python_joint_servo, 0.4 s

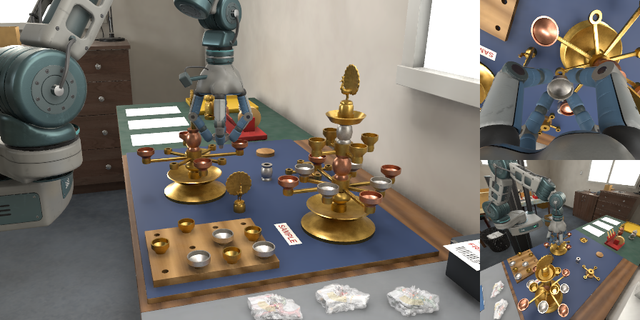R joints 52 -88 28 95 0 58 -39, 498 108 169, -1 0 -100, 27 96 0, 35, tips 0 -27 157, 27 0 157, 0 28 157, -27 0 157. Torso joints 587. Base. Camera 270 -872 460, 25 91 -33, 96 -27 0
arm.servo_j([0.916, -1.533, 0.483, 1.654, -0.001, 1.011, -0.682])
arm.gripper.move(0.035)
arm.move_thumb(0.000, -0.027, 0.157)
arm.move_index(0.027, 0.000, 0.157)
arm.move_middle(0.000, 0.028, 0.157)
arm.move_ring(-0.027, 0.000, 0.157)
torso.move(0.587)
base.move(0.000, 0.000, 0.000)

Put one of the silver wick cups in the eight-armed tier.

arm.servo_j([0.915, -1.536, 0.484, 1.655, 0.004, 1.004, -0.685])
arm.gripper.move(0.020)
arm.move_thumb(0.000, -0.021, 0.155)
arm.move_index(0.017, 0.000, 0.153)
arm.move_middle(0.000, 0.015, 0.153)
arm.move_ring(-0.016, 0.000, 0.152)
